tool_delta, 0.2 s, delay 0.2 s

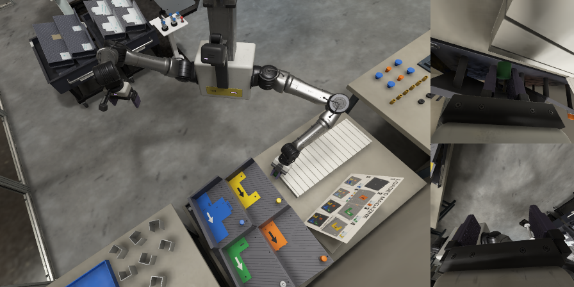R -450 814 620, 0 100 0, -99 0 17, 94. L 233 1322 446, -38 82 -44, 76 0 -65, 23. Base. Camera 1385, -7 89 44, 100 8 0

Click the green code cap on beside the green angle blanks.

R500500500 L475487409500500500477 B500500500
